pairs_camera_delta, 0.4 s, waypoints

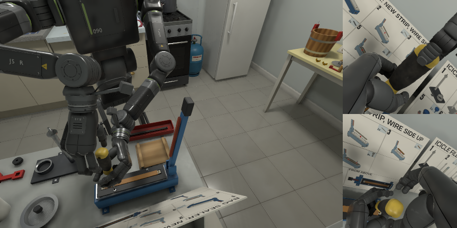R -191 111 456, -1 64 77, -6 77 -64, 58, tips 15 10 125, 23 83 126, 6 83 126, -10 40 66, -21 39 59. L -205 192 497, -56 68 -48, -82 -38 43, 9, tips 15 -35 124, 24 -59 126, 6 -58 125, -10 -40 66, -21 -39 60. Base. Camera 659, -1 -74 -68

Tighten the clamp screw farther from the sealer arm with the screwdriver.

R: position x=+0 y=+2 z=+14 rotation rx=-3.5 ry=-1.5 rz=-1.3 grip=-12 thumb thumb_x=+0 thumb_y=+6 thumb_z=+0 index index_x=+0 index_y=-7 index_z=+0 middle middle_x=+1 middle_y=-8 middle_z=+0 ring ring_x=+0 ring_y=+0 ring_z=+0 little little_x=+0 little_y=+0 little_z=+0 | L: position x=-1 y=+0 z=+0 grip=-1 thumb thumb_x=+0 thumb_y=+0 thumb_z=+0 index index_x=+0 index_y=+1 index_z=-1 middle middle_x=+0 middle_y=+0 middle_z=+0 ring ring_x=+0 ring_y=+0 ring_z=+0 little little_x=+0 little_y=+0 little_z=+0 | base forward=+0 left=+0 turn_left=+0.0
